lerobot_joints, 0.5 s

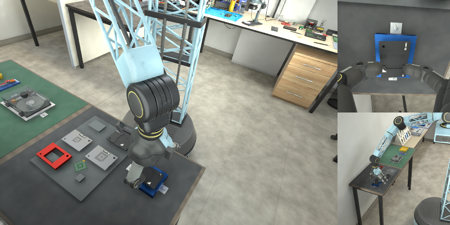R joints 7 102 48 65 98 -48 69, 744 242 47, -2 -1 -100, -98 17 2, 38, tips 0 -32 158, 30 121 160, 0 29 160, -30 123 158. Torso joints 929. Camera 1052 370 572, -73 -21 -65, -36 93 11
{"j1.pos": 6.9, "j2.pos": 101.9, "j3.pos": 47.6, "j4.pos": 64.9, "j5.pos": 98.3, "j6.pos": -48.1, "j7.pos": 69.1, "grip.pos": 25, "thumb_x.pos": 0.0, "thumb_y.pos": -32.4, "thumb_z.pos": 157.8, "index_x.pos": 30.3, "index_y.pos": 121.2, "index_z.pos": 160.1, "middle_x.pos": 0.0, "middle_y.pos": 28.5, "middle_z.pos": 160.1, "ring_x.pos": -30.3, "ring_y.pos": 123.0, "ring_z.pos": 158.4, "t1.pos": 929.4}

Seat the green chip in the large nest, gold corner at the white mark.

{"j1.pos": 7.6, "j2.pos": 101.3, "j3.pos": 47.2, "j4.pos": 66.6, "j5.pos": 97.2, "j6.pos": -46.8, "j7.pos": 70.4, "grip.pos": 32, "thumb_x.pos": 0.0, "thumb_y.pos": -40.7, "thumb_z.pos": 171.6, "index_x.pos": 30.3, "index_y.pos": 123.1, "index_z.pos": 158.0, "middle_x.pos": 0.0, "middle_y.pos": 38.4, "middle_z.pos": 172.8, "ring_x.pos": -30.3, "ring_y.pos": 125.6, "ring_z.pos": 155.8, "t1.pos": 929.4}
